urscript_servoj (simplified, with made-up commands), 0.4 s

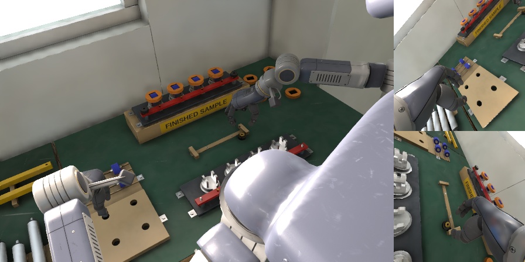R joints 44 68 -88 91 67 -53 -3, 541 -94 72, 7 -1 -100, 66 75 4, 39, tips 15 20 125, 24 74 126, 6 74 125, -10 40 66, -22 39 60. L joints 97 74 -79 106 84 -67 -11, 421 400 152, 0 0 -100, -96 28 0, 29, tips 15 -25 124, 23 -69 125, 7 -69 126, -10 -40 66, -22 -39 60. Torso joints 597. Base. Camera -83 385 760, 66 -33 -68, -51 -86 -8
right: servoj([0.7637, 1.1903, -1.5300, 1.5879, 1.1655, -0.9293, -0.0552])
right: rq_move(151)
right: set_thumb([0.015, 0.020, 0.125])
right: set_index([0.024, 0.074, 0.126])
right: set_middle([0.006, 0.074, 0.125])
right: set_ring([-0.010, 0.040, 0.066])
right: set_little([-0.022, 0.039, 0.060])
left: servoj([1.6902, 1.2964, -1.3875, 1.8438, 1.4656, -1.1744, -0.1911])
left: rq_move(179)
left: set_thumb([0.015, -0.025, 0.124])
left: set_index([0.023, -0.069, 0.125])
left: set_middle([0.007, -0.069, 0.126])
left: set_ring([-0.010, -0.040, 0.066])
left: set_little([-0.022, -0.039, 0.060])
set_torso([0.597])
set_base([0.000, 0.000, 0.0000])

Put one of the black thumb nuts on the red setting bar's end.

right: servoj([0.7672, 1.1659, -1.5454, 1.5819, 1.1424, -0.9132, -0.0596])
right: rq_move(152)
left: rq_move(180)
left: set_index([0.023, -0.068, 0.126])
left: set_little([-0.021, -0.039, 0.059])
set_base([0.000, 0.000, 0.0001])
